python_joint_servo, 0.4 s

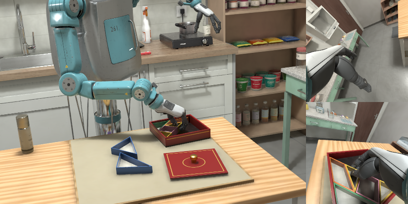R joints 5 12 -15 91 26 -49 16, 450 -134 38, 1 40 -92, 100 4 2, 2, tips 15 36 125, 25 53 126, 7 53 126. L joints 61 110 -68 129 76 -46 30, 335 447 323, 0 0 -100, -100 0 0, 96, tips 15 12 123, 21 -106 124, 4 -106 125. Torso joints 541. Base. Camera 1122 -1495 641, -48 82 -31, 87 48 -6
right.servo_j([0.083, 0.211, -0.263, 1.594, 0.454, -0.862, 0.279])
right.gripper.move(0.002)
right.move_thumb(0.015, 0.036, 0.125)
right.move_index(0.025, 0.053, 0.126)
right.move_middle(0.007, 0.053, 0.126)
left.servo_j([1.065, 1.912, -1.180, 2.251, 1.330, -0.796, 0.516])
left.gripper.move(0.096)
left.move_thumb(0.015, 0.012, 0.123)
left.move_index(0.021, -0.106, 0.124)
left.move_middle(0.004, -0.106, 0.125)
torso.move(0.541)
base.move(0.000, 0.000, 0.000)

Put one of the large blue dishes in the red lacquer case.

right.servo_j([0.108, 0.285, -0.277, 1.666, 0.554, -0.953, 0.230])
right.gripper.move(0.021)
right.move_thumb(0.015, 0.029, 0.125)
right.move_index(0.024, 0.065, 0.126)
right.move_middle(0.007, 0.065, 0.125)
left.servo_j([1.065, 1.910, -1.179, 2.252, 1.329, -0.799, 0.518])
